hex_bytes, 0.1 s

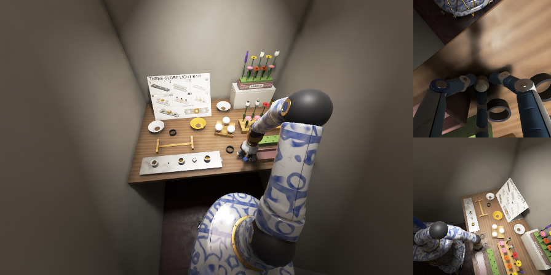R 239 740 430, 1 100 1, -54 0 84, 27, tips 0 -21 147, 20 11 146, -18 11 147. Base. Camera 754, 0 79 61, 100 0 0

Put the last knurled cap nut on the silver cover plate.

7FD7FC7FC800800800E0380080E800800800800800800800800800800
